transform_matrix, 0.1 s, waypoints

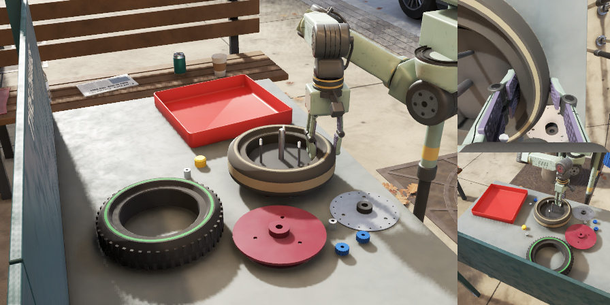R 522 12 951, 0 0 -100, -98 20 0, 44. Camera 1036 962 1547, -25 -83 -49, -95 31 -4
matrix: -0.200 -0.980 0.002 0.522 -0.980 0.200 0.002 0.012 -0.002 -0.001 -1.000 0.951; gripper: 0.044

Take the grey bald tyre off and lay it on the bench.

matrix: -0.200 -0.980 0.013 0.522 -0.980 0.200 -0.005 0.012 0.002 -0.013 -1.000 0.972; gripper: 0.034
